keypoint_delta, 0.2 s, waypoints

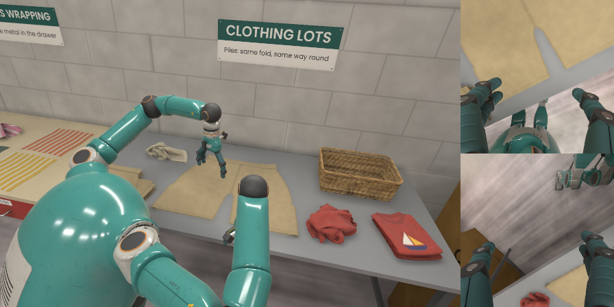R 72 637 501, 0 100 0, -67 0 74, 126, tips 0 -75 146, 12 74 147, -12 74 147. L -48 606 882, 1 100 2, 72 1 -70, 108, tips 0 63 146, 12 -62 147, -12 -62 147. Base. Camera 828, 2 52 85, 100 -4 0

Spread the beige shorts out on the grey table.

R500500500 L496514536495500519508500490t500494500i500511500m500511500 B500500500
